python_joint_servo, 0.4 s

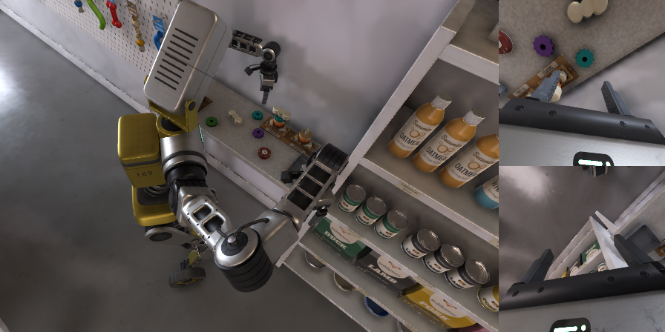R joints -19 127 38 109 -53 90 -142, 365 -289 260, 0 0 -100, 0 100 0, 110. L joints 115 62 -109 103 102 -91 29, 431 307 143, 0 0 -100, 19 98 0, 76. Torso joints 369. Base. Camera 53 -572 925, 23 53 -81, 96 -25 11
right.servo_j([-0.336, 2.216, 0.659, 1.906, -0.924, 1.573, -2.484])
right.gripper.move(0.110)
left.servo_j([2.004, 1.076, -1.897, 1.797, 1.778, -1.580, 0.502])
left.gripper.move(0.076)
torso.move(0.369)
base.move(0.000, 0.000, 0.000)

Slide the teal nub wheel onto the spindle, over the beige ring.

right.servo_j([-0.334, 2.217, 0.660, 1.904, -0.923, 1.576, -2.485])
left.servo_j([1.859, 1.118, -1.981, 1.847, 1.649, -1.390, 0.471])
torso.move(0.368)
